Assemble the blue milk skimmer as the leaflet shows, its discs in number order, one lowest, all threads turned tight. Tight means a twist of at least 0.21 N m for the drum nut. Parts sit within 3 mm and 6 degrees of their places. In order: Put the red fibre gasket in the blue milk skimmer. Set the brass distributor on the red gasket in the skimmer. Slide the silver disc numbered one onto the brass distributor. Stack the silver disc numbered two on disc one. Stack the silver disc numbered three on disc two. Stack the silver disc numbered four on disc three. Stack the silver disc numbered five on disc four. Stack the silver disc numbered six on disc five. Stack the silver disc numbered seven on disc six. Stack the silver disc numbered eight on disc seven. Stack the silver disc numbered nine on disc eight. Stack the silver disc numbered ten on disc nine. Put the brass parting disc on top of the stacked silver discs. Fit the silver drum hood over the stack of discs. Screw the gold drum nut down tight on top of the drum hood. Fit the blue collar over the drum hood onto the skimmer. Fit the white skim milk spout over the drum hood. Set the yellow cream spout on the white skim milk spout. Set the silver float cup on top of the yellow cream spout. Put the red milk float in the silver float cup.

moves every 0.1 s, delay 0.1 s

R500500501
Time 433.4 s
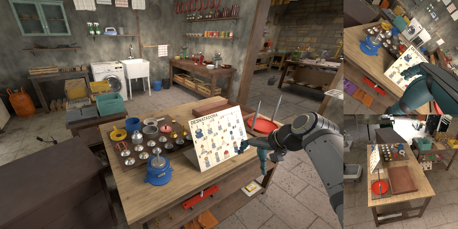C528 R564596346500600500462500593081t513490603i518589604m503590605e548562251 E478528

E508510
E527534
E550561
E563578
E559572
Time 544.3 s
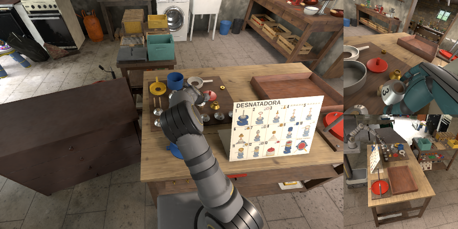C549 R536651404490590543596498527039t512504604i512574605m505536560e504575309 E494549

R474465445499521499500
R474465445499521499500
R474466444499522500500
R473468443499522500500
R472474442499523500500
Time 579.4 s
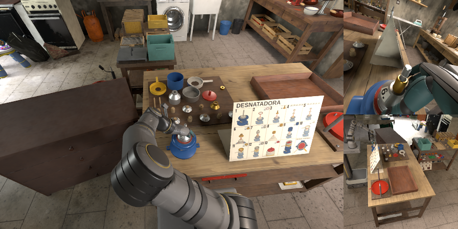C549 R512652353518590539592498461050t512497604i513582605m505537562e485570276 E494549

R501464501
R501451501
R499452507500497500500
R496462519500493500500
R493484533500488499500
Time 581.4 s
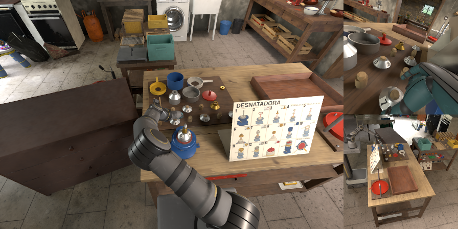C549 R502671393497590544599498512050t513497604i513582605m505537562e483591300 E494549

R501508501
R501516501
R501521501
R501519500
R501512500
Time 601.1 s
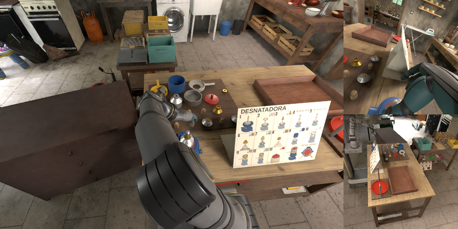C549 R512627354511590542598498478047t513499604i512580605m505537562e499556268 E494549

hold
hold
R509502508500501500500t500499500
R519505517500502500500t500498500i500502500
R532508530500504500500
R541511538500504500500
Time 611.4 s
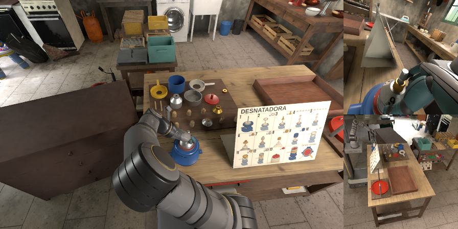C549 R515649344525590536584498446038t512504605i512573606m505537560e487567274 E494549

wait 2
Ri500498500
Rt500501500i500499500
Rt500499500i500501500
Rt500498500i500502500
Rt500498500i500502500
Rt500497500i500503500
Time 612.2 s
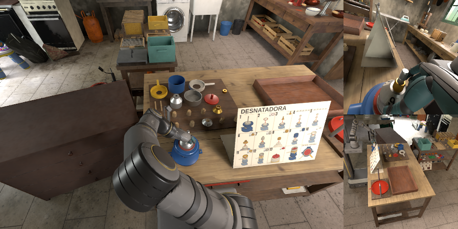C549 R515649344525590536584498446040t512503605i512574606m505537560e487567274 E494549

Rt500495500i500505500m500500501
Ri500505500
Rm500500502
Ri501502500
R501497501
R501487501t500499500
R501473501
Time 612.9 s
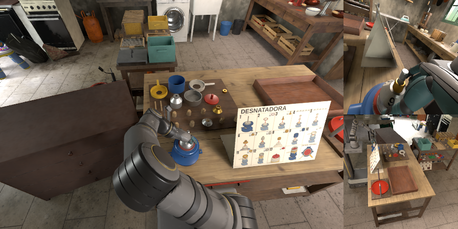C549 R515649344525590536584498446049t512498604i513582606m505537562e487567274 E494549

R501458501
R503451503
R512461515
R522479529
R531503542
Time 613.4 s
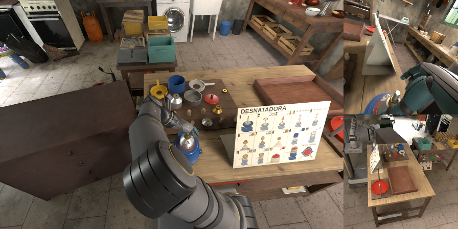C549 R516634347525590536584499446050t512497604i513582606m505537562e493561271 E494549

R536520548
R538532551
R539536551
R539538552
R539538551
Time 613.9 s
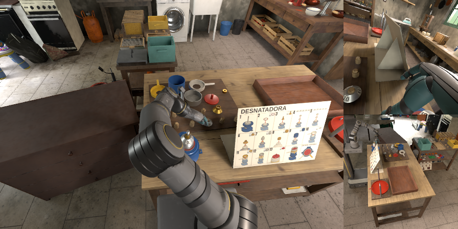C549 R530642366526590535584498445050t512497604i513582606m505537562e490569288 E494549

R539539551
R538540550
R535543545
R529547538
R520546526
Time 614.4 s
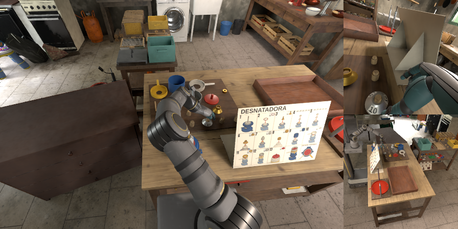C549 R545658385526590535584497445050t512497604i513582606m505537562e495585309 E494549

R512540515
R505527507
R502514502
hold
hold
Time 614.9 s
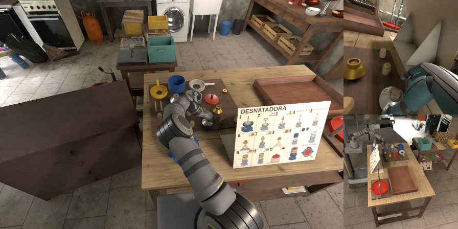C549 R549671391525590536584498446050t512497604i513582606m505537562e499596317 E494549

hold
hold
R501508500
R501516500
R501521500
R500519500
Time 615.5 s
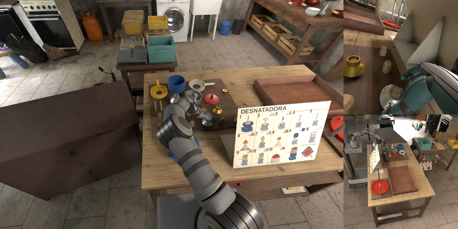C549 R549674391525590536584498446050t512497604i513582606m505537562e499597317 E494549

hold
R500506499
hold
hold
hold
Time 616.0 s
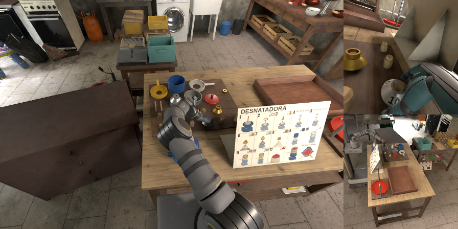C549 R549678390525590536584498446050t512497604i513582606m505537562e500600318 E494549

Rt501503500i500498500
Rt501505500i500493500
Rt500505500i500496500
Rt500505500i500497500
Rt500505500i500497500
Rt500504500
hold
Rt500501500i500501500
Rm500500499
R501497500i500499500m500500498
R501494500t500501500i500499500
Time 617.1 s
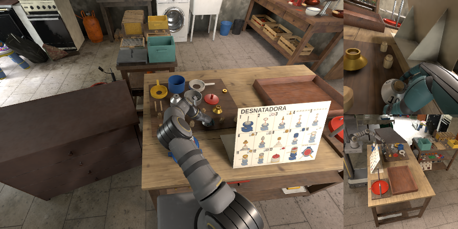C549 R549678391525590536584498446039t513505605i513576606m505537562e500600318 E494549

hold
hold
hold
hold
R500488500
R500476500
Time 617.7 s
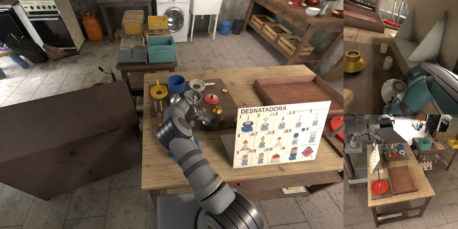C549 R549677390525590536584498446039t513505605i513575606m505537560e500600318 E494549

R498461498
R495453493499499500500
R489449484
R482449474499497500500
R476452465500497500500
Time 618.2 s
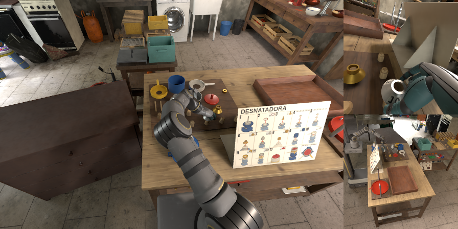C549 R547662389525590536585498447039t513505605i513575606m505537560e498590314 E494549

R472454460500496500500
R471456458500496500500
R471456458499496500500
R470458457499496500500
R469461456499496500500
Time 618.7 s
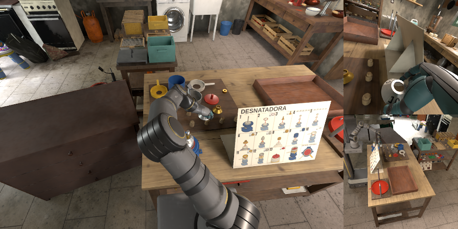C549 R537645375523590538587499451039t513505605i513575606m505537560e492572295 E494549

R466468453499495500500
R465476451499495500500
R464488450499495499500
R466499452500496499500
R474510463500497499500
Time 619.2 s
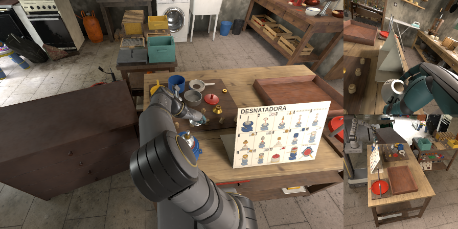C549 R522631355519590539591499458039t513505605i513575606m505537560e495560274 E494549

R483517476500498500500
R492515489
hold
hold
hold
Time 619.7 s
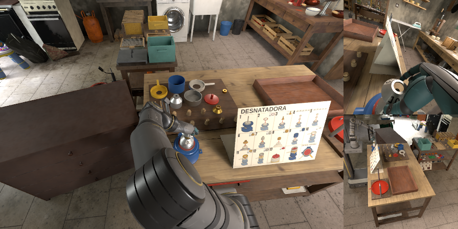C549 R515636345519590540592498461039t513505605i513575606m505537560e495558267 E494549

hold
R500508500499500501500
R500517500498500501500
R500526500
R501529501
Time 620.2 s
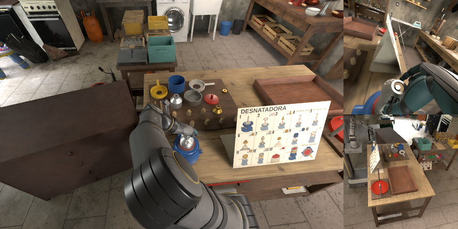C549 R514639345518590539592498461039t513505605i513575606m505537560e494559267 E494549

R501527501
R501522500
R501514500i500499500
R501507500
hold
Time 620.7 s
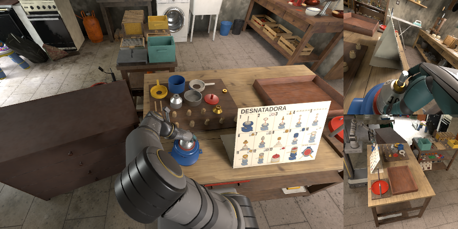C549 R515648344518591538592498461039t513505604i513575606m505537560e490564270 E494549

hold
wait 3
Rt500499500i500501500
Rt500498500i500502500
Rt500497500i500503500
Rt500497500i500503500
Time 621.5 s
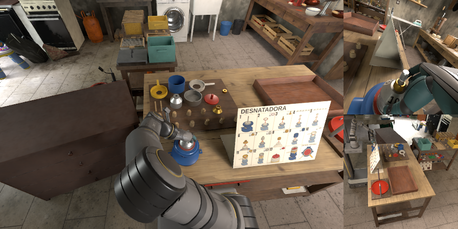C549 R514649344518591538592498461040t513504604i513576606m505537560e489564270 E494549

Rt500496500m500500501
hold
R501498501i500501500m500500502
R501487501
R501474501
R501459500
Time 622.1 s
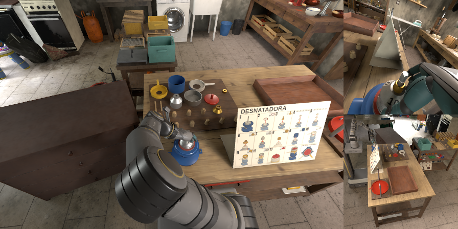C549 R515647345518591538592498461046t513499604i513579606m505537562e490563270 E494549

R501451500
R501451500e528479490
R501459501500500500500
R501473501
hold
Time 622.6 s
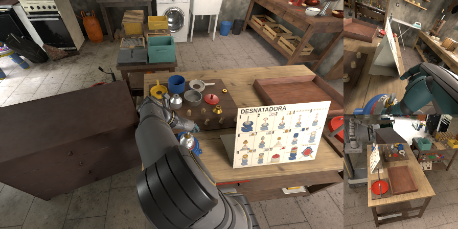C549 R514629345517591538592499461046t513499604i513579606m505537562e499556266 E494549

hold
hold
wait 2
Rt500499500i500502500m500500504
Rt500496500i502505500m499504519
Rt500493499i504508499m498522536
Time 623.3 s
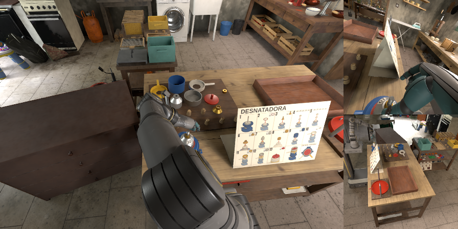C549 R514627345517591538592499461048t513499604i513581606m505536565e501555266 E494549

Rt500492499i505507499m498544538
Rt500494499i503504499m499545523
Rm500533507
Rm500517500
hold
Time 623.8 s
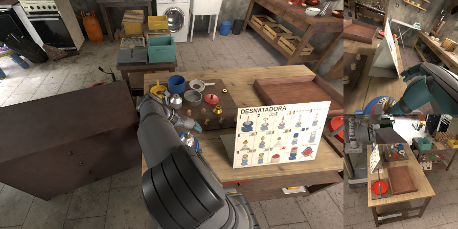C549 R514627345517591538592499461081t513490603i518589604m503585606e501555266 E494549

R502500502t500502501i500497501m500497500
R508503510499496501500t500508501i500492501m500489500
R516507520497492501500t500511501i500488501m500489500
R527512533494486502500t500512501i500489500m500489500
R534516544493482502500i500490500m500489500
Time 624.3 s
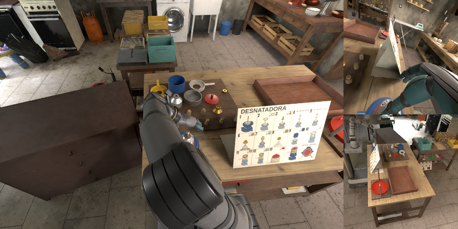C549 R517628348515592537594499466069t513497604i517578606m503579606e501555267 E494549

R540519551492479502500t500506499i500491500m500490500
R542520553491478502500t500503499i500496500m500495500
R543520554491477502500t500507499i500496500m500497500
R543520554491477501500t500499500i500499500
R542520555492477501500t500498500
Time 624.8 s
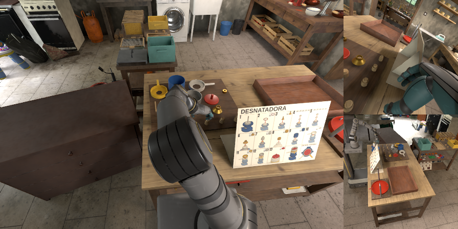C549 R532636368503596528600499494048t513508605i517569606m503568606e501558281 E494549

R542521555492477500500t500502500i500499500
R542521555492477499500t500502500
R542521554491476499500
R542521554491476498500t500501500
R542521554492477498500i500499500
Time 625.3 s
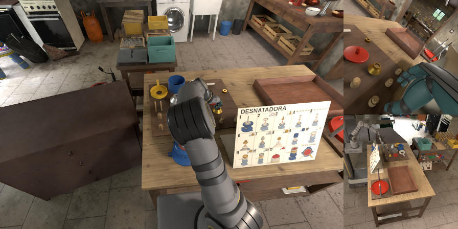C549 R548645389497599515597499526047t513508605i517568606m503568606e508565301 E494549

R542521554492477497500
R541523553493478497500t500503500i500500499
R537529548494479497500t500501500i500499500
R531535541495482497500i500501500
R521537528497488498500t500501499
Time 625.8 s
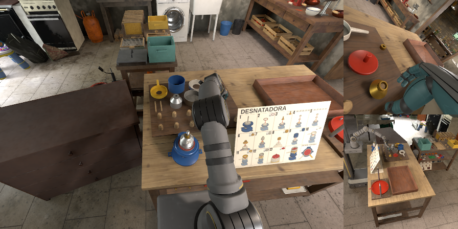C549 R564655409498600502584500554045t513510605i517567605m503568606e524579319 E494549

R513535517498493498500
R505524507t500501500
R502513503
R500504501501499500500
hold
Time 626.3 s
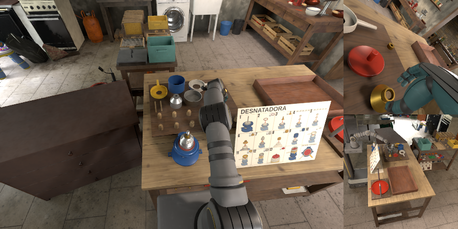C549 R568665415501600499580500561044t513511605i517568605m503568606e531592326 E494549

hold
hold
R500507500
R499513500
R499518500
R499516500
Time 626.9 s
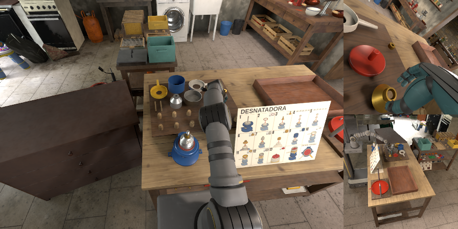C549 R568667415500600500579500561044t513511605i517568605m503568606e530593326 E494549

R500511500
hold
hold
hold
hold
hold
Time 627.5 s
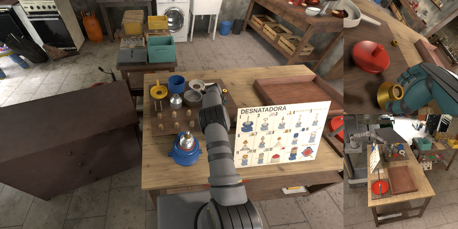C549 R568672415500600500579500561044t513511605i517568605m503568606e530595327 E494549

R500500499
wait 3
Rt500502500i500497500m500496500
Rt500508500i500491500m500491500
Rt500512500i500488500m500487500
Rt500512500i500489500m500492500
Rt500505500i500494500m500494500
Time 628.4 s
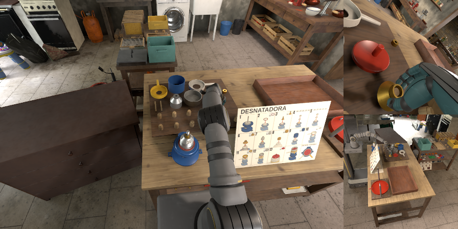C549 R568672415500600500579500561026t513519605i517558606m503558606e530595327 E494549

Rt500500499i500498499m500498499
Rt500504499i500496499m500497499
Rt500509497i500494498m500496498
Rt501512497i500493498m500496498
R500496500
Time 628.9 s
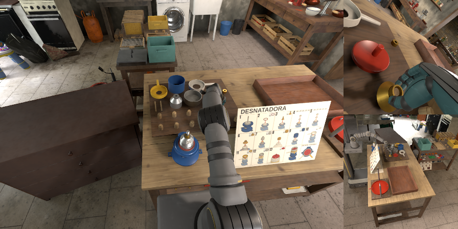C549 R568672415500600500579500561022t513521604i518555605m503556606e530595327 E494549

R500492500i500493498m501495498
R500481500
R499471498
R496458494500501500500m500495499
R492451488500503500500
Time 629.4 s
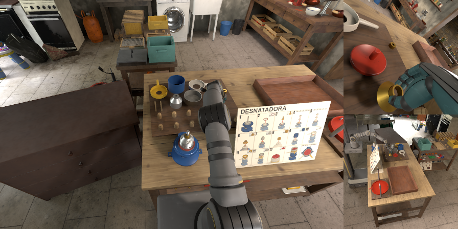C549 R568666415500600500579500561021t513522604i518555605m504556605e530592326 E494549

R484448478500505500500
R477449469500507500500
R470451461500508500500
R467454456499509500500
R466457453499510500500
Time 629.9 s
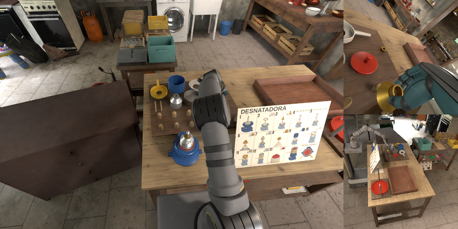C549 R560646405500600501584499555021t513522604i518555605m503555606e523576317 E494549

R465460452499511500500
R464463451499511500500
R462466450499511500500
R461472448499511500500
R460477446499512500500
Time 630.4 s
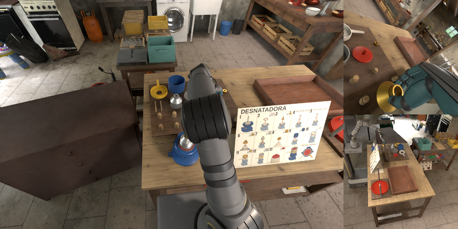C549 R545630385500600501591499542021t513522604i518555605m503555606e514560299 E494549

R459484445499512500500
R458489444499513500500
R458493443499513500500
R458496443499513500500
R459500445499512500500
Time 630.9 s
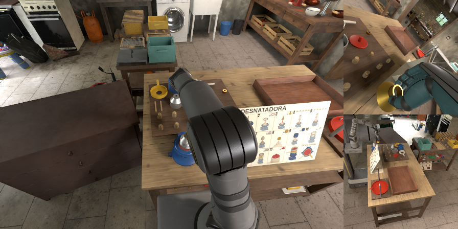C549 R528624363500600501597500526021t513522604i518555605m503555606e515551282 E494549

R462505449499511500500
R471512460499509500500
R481517473
R490515486
R496509495
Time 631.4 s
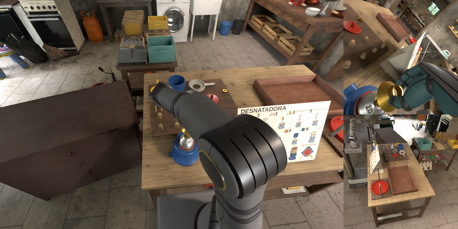C549 R515628346500600501599500514021t513522604i518555605m503555606e520548274 E494549

R499503499499501500500
hold
hold
R501500501
R501504501
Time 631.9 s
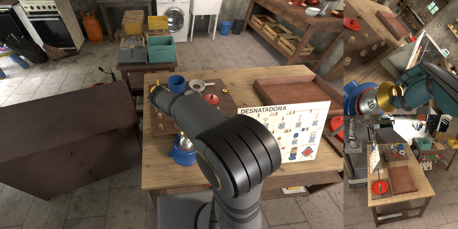C549 R514630345500600500599500513021t513522604i518555605m503555606e518549275 E494549

R501512502499500500500
R501520502
R501527501
R501527501499500500500
R502524500
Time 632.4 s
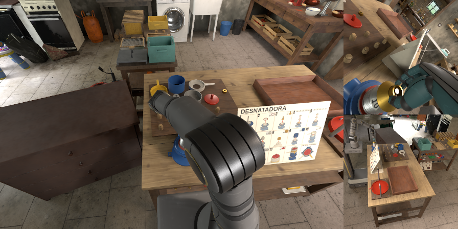C549 R515636345500600499599500513021t513522604i518555605m503555606e515550276 E494549

R502517500
R501510500
hold
hold
hold
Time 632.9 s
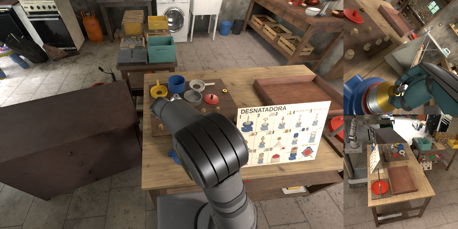C549 R515642345500600498599500513021t513522604i518555605m503555606e511552278 E494549

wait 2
Rt501506499i499496499m500497499
Rt500501500i500499500m500499500
Rt500499500i500501500m500501500
Rt500499500i500502500m500502500
Rt500498500i500502500m500503500
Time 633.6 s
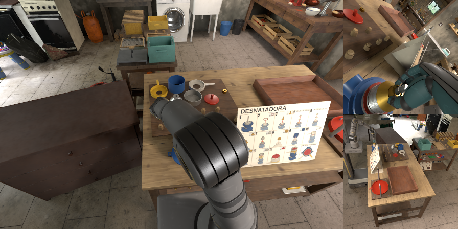C549 R515642345500600498599500513023t514520605i518556605m503556606e511552278 E494549

Rt500498500i500503500m500503500
Rt499493500i500508500m500509500
Rt499494500
hold
Rm500502499
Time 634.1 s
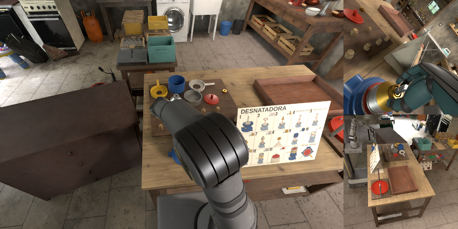C549 R515642345500600498599500513036t513515605i518563605m503564606e511552278 E494549

hold
hold
R501496501
R501488501
R501478501
R501468500
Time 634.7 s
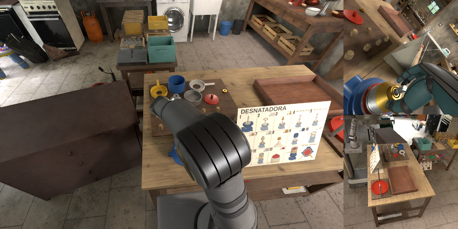C549 R515640345500600498599500513040t513513605i518565605m503566605e512552278 E494549

R501464500
R501467500
R501476501
R501486501
hold
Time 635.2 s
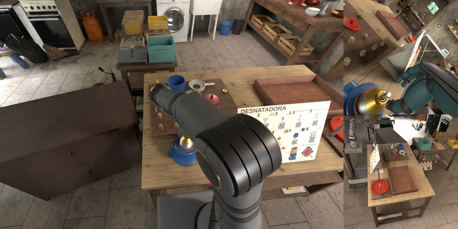C549 R515628345500600498599500513040t513513605i518565605m503566605e518549275 E494549

hold
hold
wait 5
B499502498
B495509491
R500500501 B489519481
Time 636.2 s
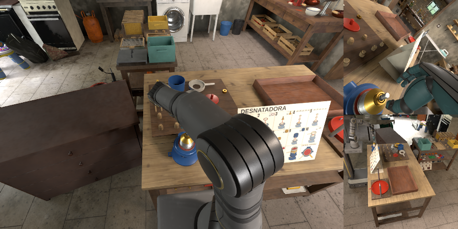C549 R515627345500600498599500513040t513513605i518565605m503566605e519549274 E494549

B483530470
B478540460
B474549451
B471556445
B468560441
